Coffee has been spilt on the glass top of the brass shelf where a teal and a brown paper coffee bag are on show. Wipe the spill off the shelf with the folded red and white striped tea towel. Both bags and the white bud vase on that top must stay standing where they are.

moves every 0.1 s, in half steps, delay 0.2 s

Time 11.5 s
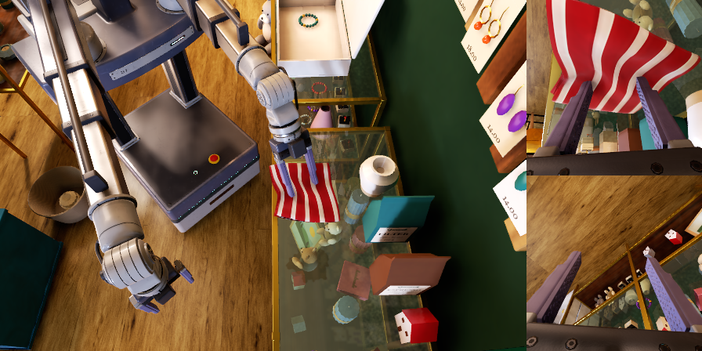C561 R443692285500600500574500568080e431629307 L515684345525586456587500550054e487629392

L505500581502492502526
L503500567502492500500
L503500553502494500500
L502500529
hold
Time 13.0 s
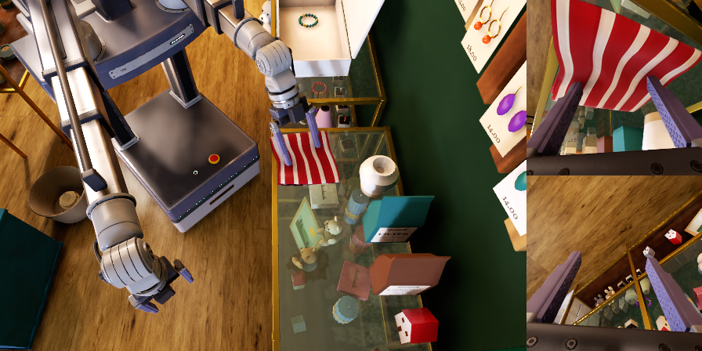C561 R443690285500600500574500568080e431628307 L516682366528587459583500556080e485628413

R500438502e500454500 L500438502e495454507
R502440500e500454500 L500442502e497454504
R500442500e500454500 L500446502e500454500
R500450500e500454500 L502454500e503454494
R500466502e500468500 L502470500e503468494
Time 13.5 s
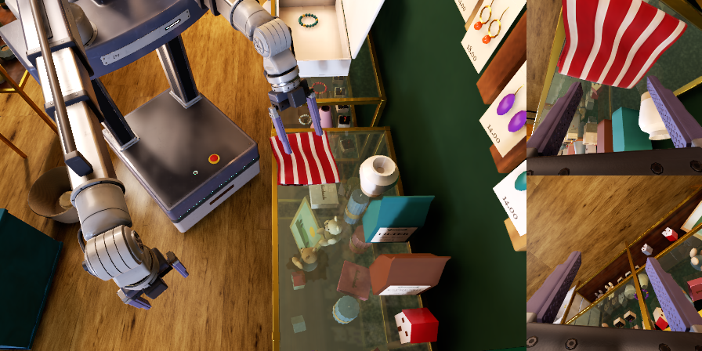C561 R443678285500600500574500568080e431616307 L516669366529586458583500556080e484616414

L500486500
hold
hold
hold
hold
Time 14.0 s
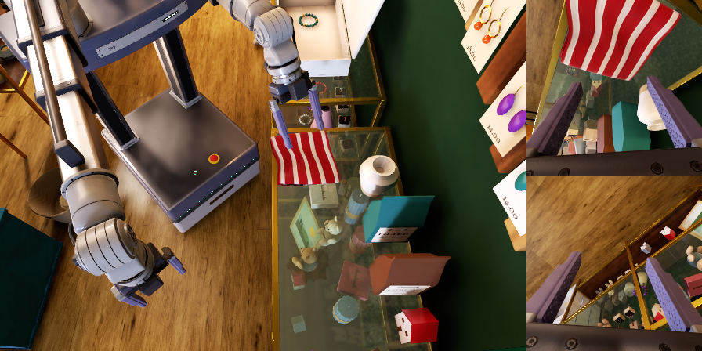C561 R443672285500600500574500568080e431610307 L516664366528587459583500556080e485610413

hold
hold
hold
hold
hold
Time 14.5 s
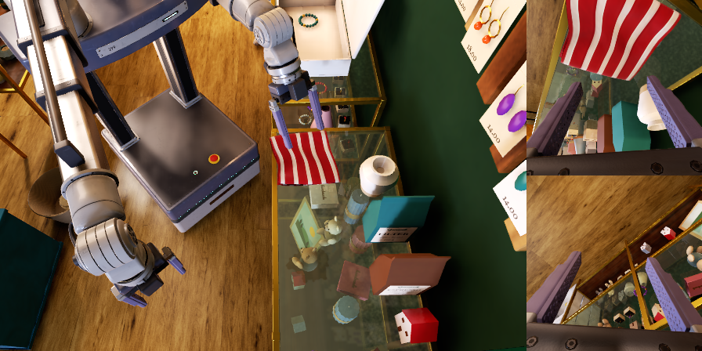C561 R443672285500600500574500568080e431610307 L516664366528587459583500556080e485610413

hold
hold
hold
hold
hold
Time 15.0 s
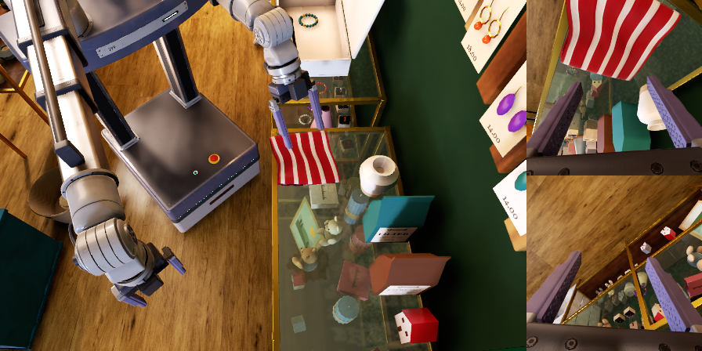C561 R443672285500600500574500568080e431610307 L516664366528587459583500556080e485610413

hold
hold
hold
hold
hold
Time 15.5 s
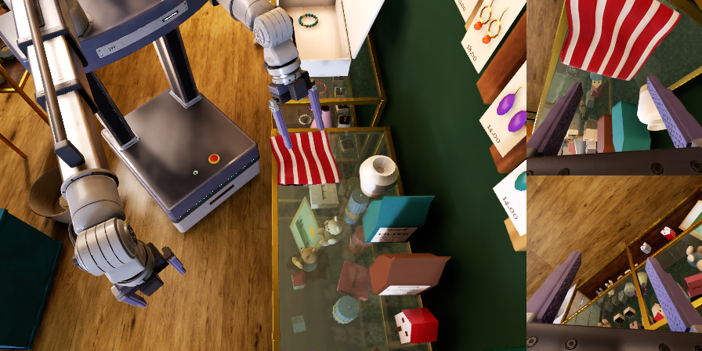C561 R443672285500600500574500568080e431610307 L516664366528587459583500556080e485610413

done
